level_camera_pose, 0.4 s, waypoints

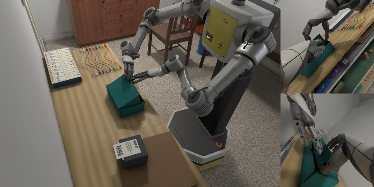R -50 798 971, -10 75 -65, 21 -63 -75, 82, tips 11 4 134, 24 103 135, 6 102 135, -11 97 131. L 75 853 985, -25 97 -3, 96 25 9, 40, tips 30 -104 101, 29 -155 104, 5 -165 110, -19 -153 110. Base. Camera 911, 2 69 72, 100 -3 0
R487699493490575435521437425082t500500500i500500500m500500500r500500500 L519713496475597497596525509040t500500500i500500500m500500500r500500500 B500500500

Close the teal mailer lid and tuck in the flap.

R488703491499590456523458412086t499495499i500497500m500499500r500498500 L521716496476597498597524509040i501500500m499499500r499497496
